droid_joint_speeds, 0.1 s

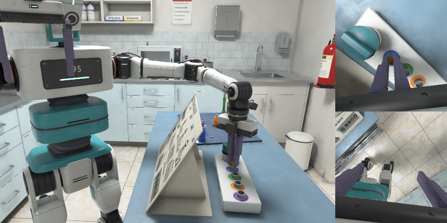R joints 125 34 -77 99 -53 115 -103, 344 -141 405, 0 0 -100, 0 -100 0, 128. L joints 85 51 -90 70 -92 85 -64, 548 396 69, 0 0 -100, 99 14 0, 12. Torso joints 395. Base. Camera 1002 -264 495, -75 59 -30, 62 79 1

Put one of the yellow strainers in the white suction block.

[0.00, 0.01, 0.00, 0.01, 0.01, 0.00, 0.01, 0.00, 0.00, 0.01, 0.00, 0.02, 0.00, 0.00, 0.01, 0.77, 0.000, 0.000, 0.000, 0.00]
